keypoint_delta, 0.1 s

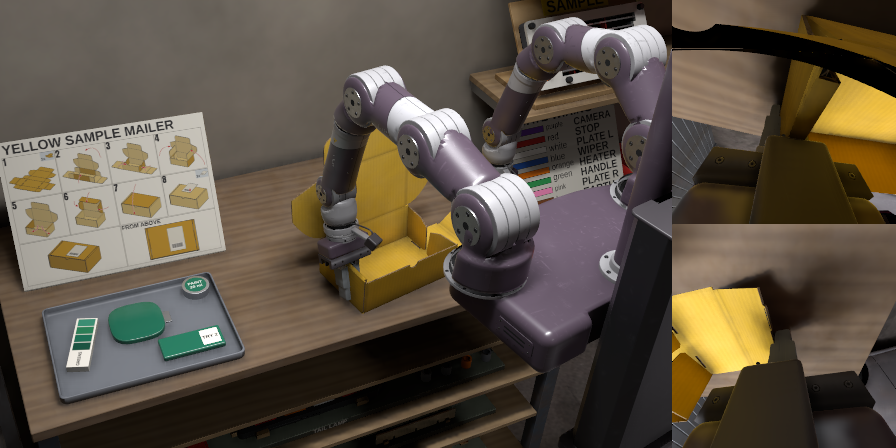R 377 1160 1599, 1 100 0, 83 0 56, 0. L 63 1178 1355, 15 96 -23, 83 0 56, 13. Base. Camera 2050, 2 60 80, 100 -3 0

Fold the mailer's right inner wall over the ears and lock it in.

R488483492496500497503500502 L500505502500498490507498495 B500500500
